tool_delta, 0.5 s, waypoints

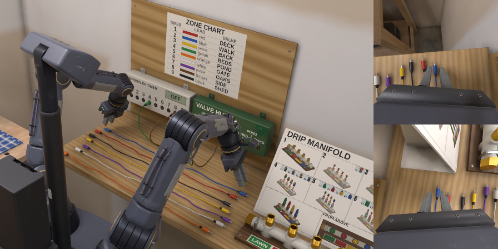R 266 968 1252, 39 91 -16, -40 1 -92, 21. L -254 973 1607, -30 91 29, 70 0 71, 21. Base. Camera 1026, 4 52 86, 100 -7 0

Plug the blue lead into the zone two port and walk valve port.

R496504521491500520500 L493499515509501480500 B500500500
